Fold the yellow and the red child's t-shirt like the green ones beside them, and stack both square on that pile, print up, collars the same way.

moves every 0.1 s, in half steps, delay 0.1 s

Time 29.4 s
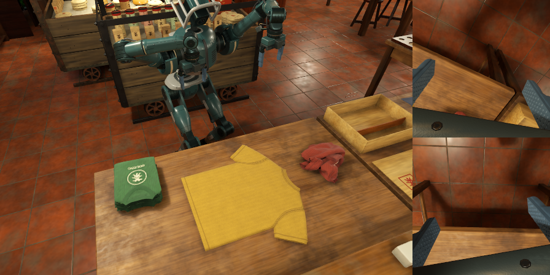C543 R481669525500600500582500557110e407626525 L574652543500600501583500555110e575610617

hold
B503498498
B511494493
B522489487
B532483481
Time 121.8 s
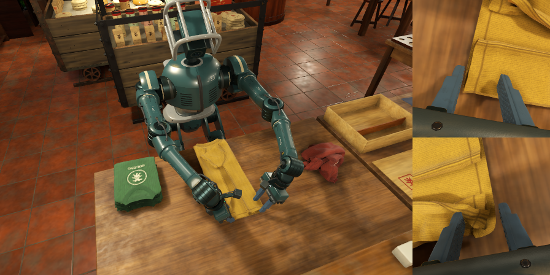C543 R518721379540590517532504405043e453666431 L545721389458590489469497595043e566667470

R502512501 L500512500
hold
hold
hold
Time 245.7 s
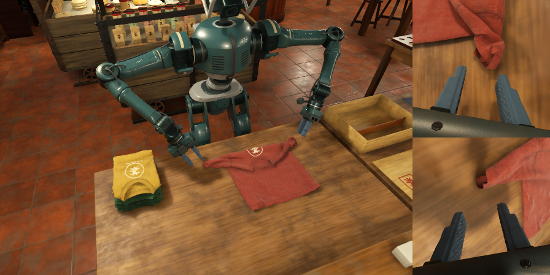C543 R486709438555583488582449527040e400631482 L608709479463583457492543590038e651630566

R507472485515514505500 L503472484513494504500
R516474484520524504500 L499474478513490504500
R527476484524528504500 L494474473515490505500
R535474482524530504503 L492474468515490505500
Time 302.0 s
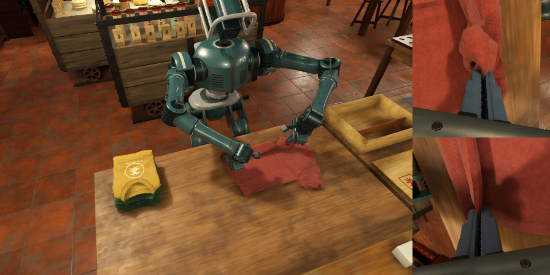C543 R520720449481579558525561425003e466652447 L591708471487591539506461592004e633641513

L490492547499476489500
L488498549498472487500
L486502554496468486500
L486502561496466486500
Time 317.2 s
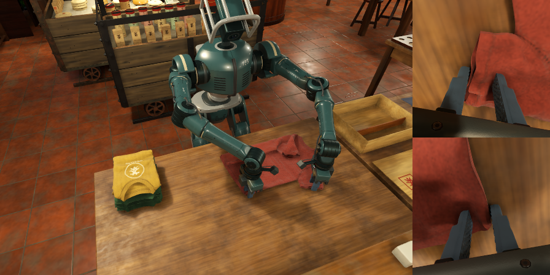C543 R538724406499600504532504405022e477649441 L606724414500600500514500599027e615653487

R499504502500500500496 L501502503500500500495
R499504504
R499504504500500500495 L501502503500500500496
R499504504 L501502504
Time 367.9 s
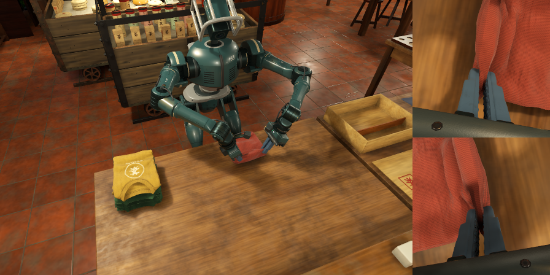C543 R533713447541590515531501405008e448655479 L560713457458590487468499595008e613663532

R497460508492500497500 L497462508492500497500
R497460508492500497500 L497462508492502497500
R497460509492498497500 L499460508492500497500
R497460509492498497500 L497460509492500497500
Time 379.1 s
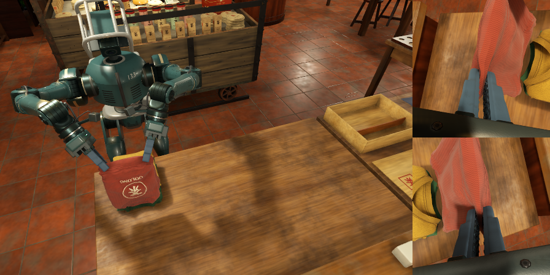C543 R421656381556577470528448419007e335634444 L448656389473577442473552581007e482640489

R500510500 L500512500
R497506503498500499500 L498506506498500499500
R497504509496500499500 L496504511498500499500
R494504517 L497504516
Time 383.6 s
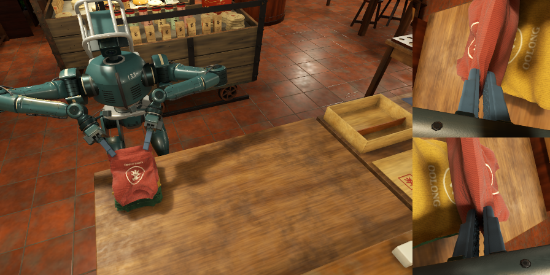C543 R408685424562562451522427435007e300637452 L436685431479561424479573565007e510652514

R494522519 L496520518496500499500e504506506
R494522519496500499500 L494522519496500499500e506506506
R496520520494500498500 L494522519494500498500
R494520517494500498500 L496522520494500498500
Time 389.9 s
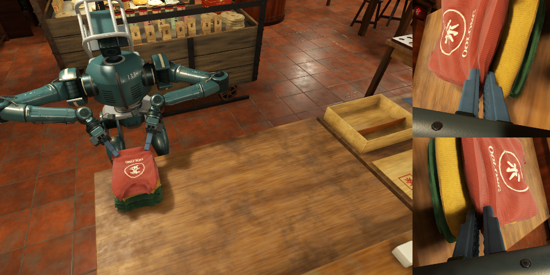C543 R404698436563557448521423440007e298646450 L432698443480557420480577560007e512660516

R497500509506500502500 L497502509506500502500
R497502508504500501500 L497500508504500499500
R498502506504500501500 L498500506504500501500
R498502506 L499500504
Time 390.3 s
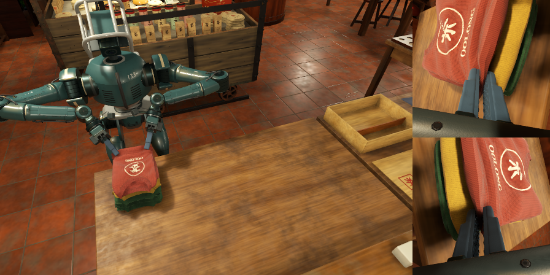C543 R404698438563559450521425438007e298645450 L432698445480559422479575563007e512659516

R499500504502500501500 L499500504502500501500
L499500502
hold
hold
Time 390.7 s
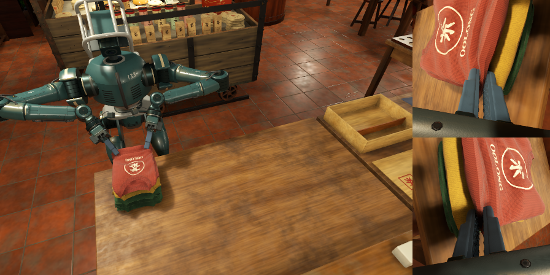C543 R404698439563560451522426437007e298645450 L431698445480560423479574564007e512659516

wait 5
R501498498
R501498498500500500505 L501498498500500500503
R501496498 L501496496
R501494496502500501507 L501494496500500500506
R501494496 L501494496502500501500
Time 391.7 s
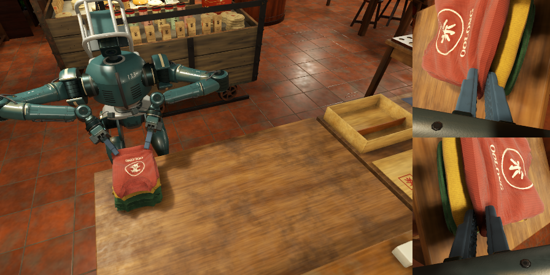C543 R404697438563561451522426436016e298645450 L432697445480560423479574564015e512658516

R501494496500500500507 L501494496502500501507
R501494498500500500500 L501494498
R501494498502500501503 L500496500502500501500
R499496497 L502498501
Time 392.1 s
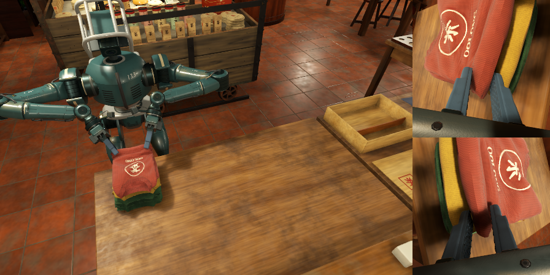C543 R404696437562561451522427436026e298644451 L432696444479561424478573565024e512657516

R494500498 L506498502
R488500498502500501500 L511498506502500501500
R480500497 L518500510502500501503e513492525
R473500497502500501500 L523500512502500501500
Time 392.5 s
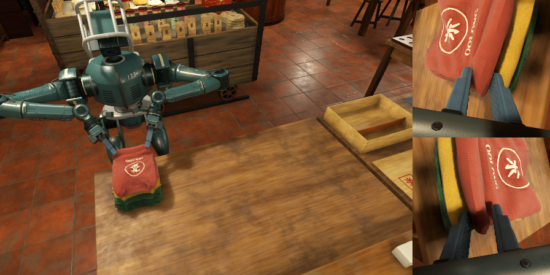C543 R402696437562562452522428435026e295644452 L434696446479562424478572565027e513657519

R468500496e465502524 L528500516502500501500
R466500493502500501500 L530500516502500501497
R466500495504500501500 L531500515502500501500
R468500494504500501500 L530500512504500501500
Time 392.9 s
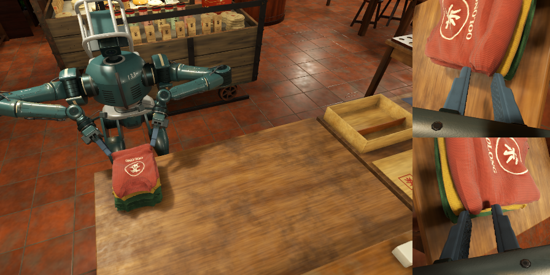C543 R394696436562563453522429433026e287645458 L441696449479563425478571566024e517657528

R471498492506500502504 L528498511506500502506
R472494489511500504500 L527494507511500504500
R475488485516500508503 L526486504517500506506
R479478480518500508500 L528476499520500504500
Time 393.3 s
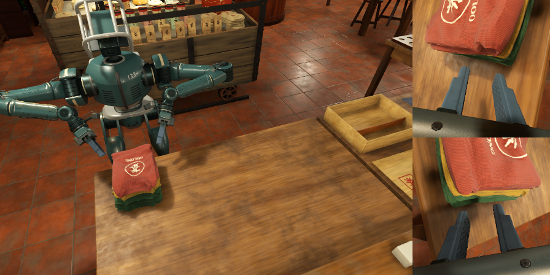C543 R389695434560567457524433429033e281646463 L446695450477567429476567571034e519656535

R482468479521500507504e496476513 L528468497522500505503
R483458475521500507500 L527460494521500507500
R484452473521500507503 L528454491521498507504
R485446470521500507500 L529446489521498507500
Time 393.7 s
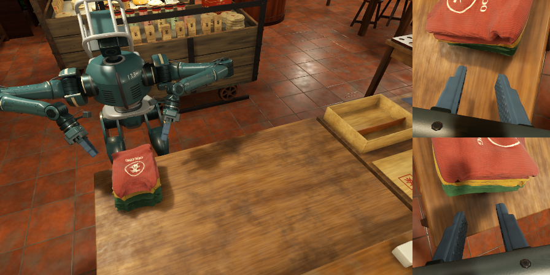C543 R385687428556576467527446420040e281641465 L452687449474576440473554580041e518652535

R485444468521500507503 L530442487521500507500
R487442468519500506500 L528442486519502506500e489470484
R491446470517500506500 L526446485517500506504
R492454474513500504500 L521454488514500503500
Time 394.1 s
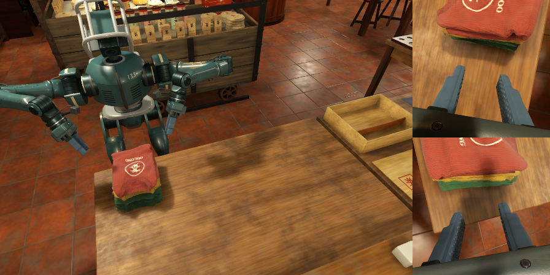C543 R382675421552583479529460413043e286637463 L459675446471583452471540587045e516646532

R496466482509500503500 L516466491510500501500
R497482491506500502500 L508482494
hold
hold
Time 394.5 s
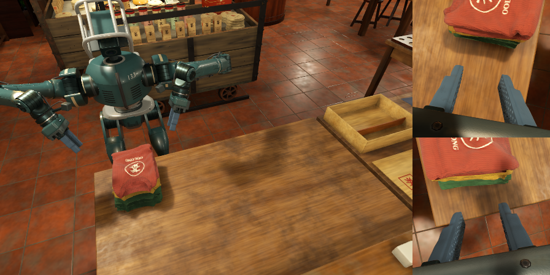C543 R381669418550585485530466411043e288635461 L461669445470585457471534589045e515644529

hold
hold
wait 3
L496500492501494503503
L492500485505486504507
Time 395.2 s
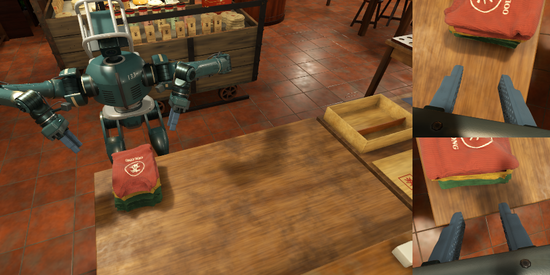C543 R381669418550585484530466411043e288635461 L461669444470585457469534589048e515644529

L487500475507480504500
L483498469509476505505
L482496465510472508500
L481496462510468508505
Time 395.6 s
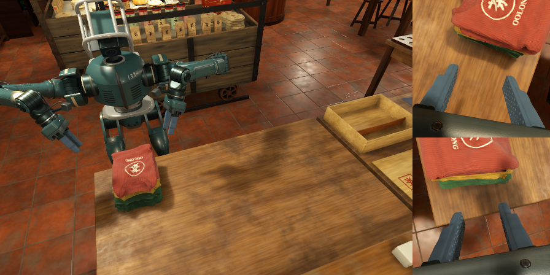C543 R381669418550585484530466411043e288635461 L457668437474587458449525583061e511641522

L481498462511468506500
L479498461511468506505
L479498461510468508500
L481496462510468508506
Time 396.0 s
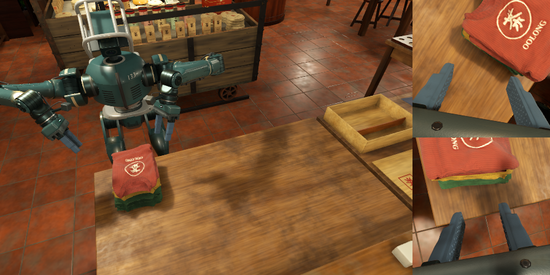C543 R381669418550585484530466411043e288635461 L453668428480589460430516569071e504637513

L481498462510468508500
L479498461510470508505
L479498461510470508500
L481498462510468508505e457482465
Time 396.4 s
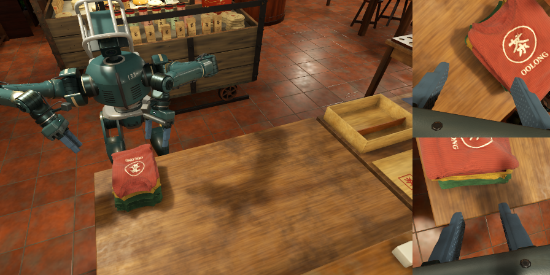C543 R381669418550585484530466411043e288635461 L449668420484592463415506552082e496634504

L480498464510468508500
L479496461510468508505
L481498462511470506500
L481498462513470506505
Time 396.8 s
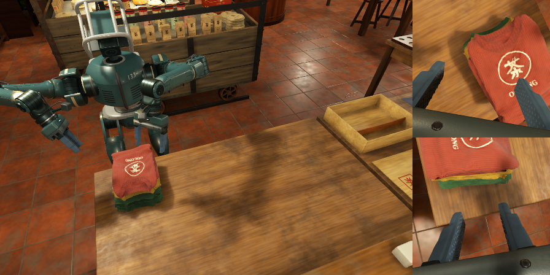C543 R381669418550585484530466411043e288635461 L444667411488594468405498530092e486631496

L479498461510468508500
L481498462510470508505
L482498465510472508500
L484498467509472505500
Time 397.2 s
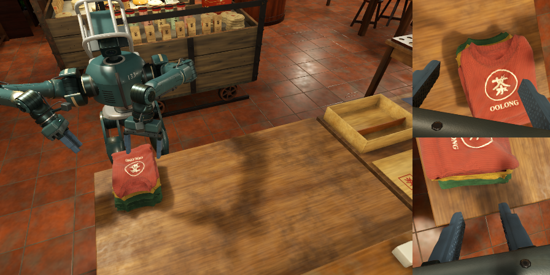C543 R381669418550585484530466411043e288635461 L440667403489596473401491508098e473632488

L486498472507478504500
L489498482505484504500
L495500490
L499500497500498500503
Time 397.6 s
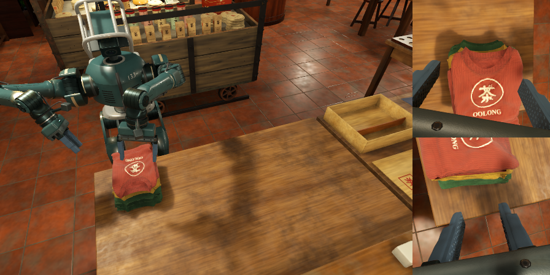C543 R381669418550585484530466411043e288635461 L439666400490596475401489497098e463633484

hold
hold
hold
hold
R495500503499500502504 L507500511498504499500
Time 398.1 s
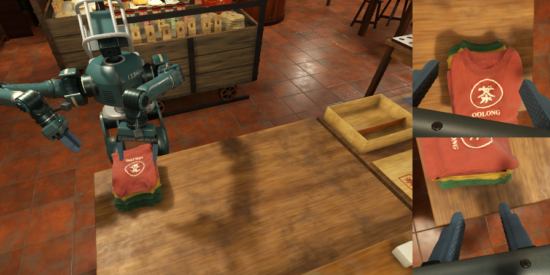C543 R381669418550585484530466411043e288635461 L439666400490596475401489497101e463633484

R491498503499502502510 L514498522499508497500
R488494504501502503500e495492509 L522494535497512497500
R485492506501500504506 L525494544497514497500
R485490508501500504500 L531494553497516497500
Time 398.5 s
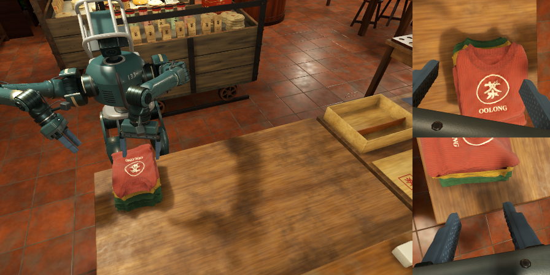C543 R378668418548586484530467411060e287634463 L443666407490596474401491506101e475631490

R482492509501502504506 L534494556497518497503
R478492508501502504500 L535494558495520496500
R480492508501502504506 L533494558495520496500
R482492509501500504500 L532494557497520495500
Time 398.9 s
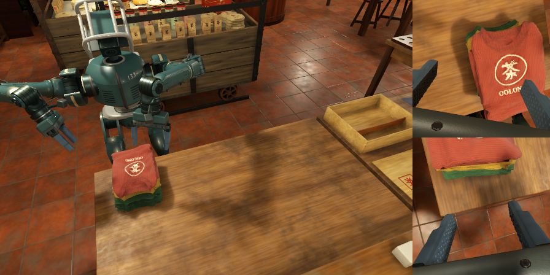C543 R374666420545588484530468410072e285634465 L450664419489595471402494520104e490630500

R481492506501500504506 L532494555497518495500
R481490506503502505500 L534494556497518497500
R481490506503502505506 L533494558497520497500e546502553
R482492509501502504500 L533494558497520497503
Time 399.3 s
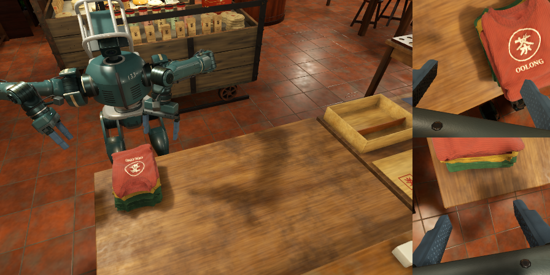C543 R371664422542589485530470410082e284634466 L456663430488595471405498532104e500630511

R480492508501502504506 L533492558497518495500
R481492506501500504500 L534494556497518495500
R481492506500500506506 L534494556497520497500
R480492508500502506500 L533494558495520496500
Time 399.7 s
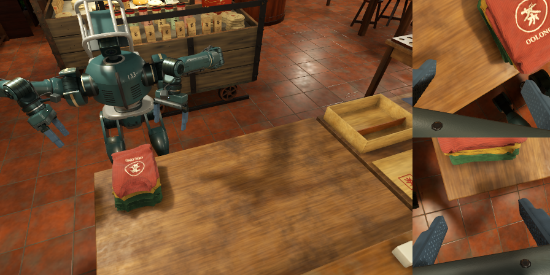C543 R366663423538591484531471409096e282634468 L465661444486594470412502547107e508633523

R482490509501502504506 L533494558495518496500
R482490509501502504500 L533494558497518495500
R481492506501500504506 L532494555497520495503
R483492507501500504500 L531494553497518497500
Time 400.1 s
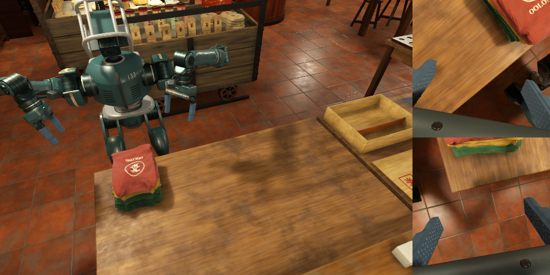C543 R362661425535592484530473409106e281634469 L471660455485594468419506558109e514638534

R483492507501502504500 L528496547497516497500
R485494506 L523496539499512497500
R491498503501500503500 L516496528499510497500
R496500501 L509498516
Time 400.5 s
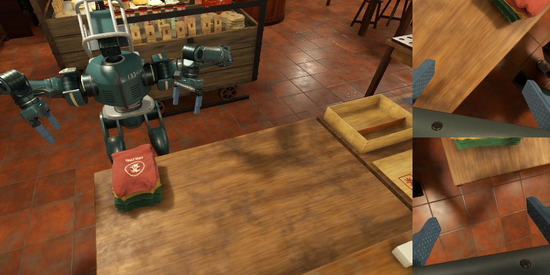C543 R359659426533593484531474409108e280634470 L476659465483593468426510566110e517642542

hold
hold
hold
hold
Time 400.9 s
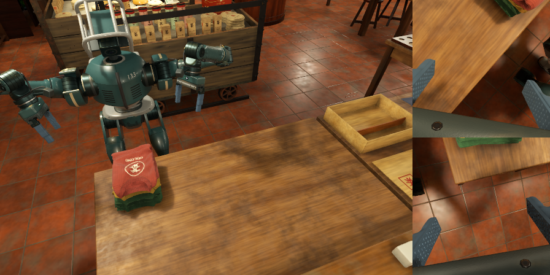C543 R359659426533593485531474408108e280634470 L477659466483593468427510567110e517642543

R500500500
hold
hold
hold
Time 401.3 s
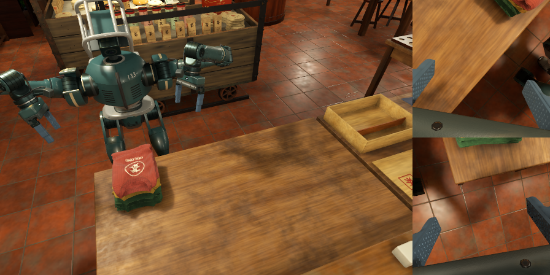C543 R359659426533593485531474408108e280634470 L477659466483593468427510567110e517642543

hold
hold
hold
hold
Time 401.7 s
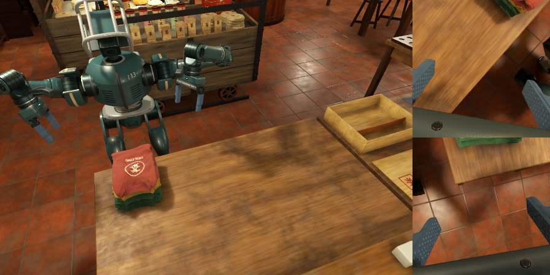C543 R359659426533593485531474408108e280634470 L477659466483593468427510567110e517642543

done
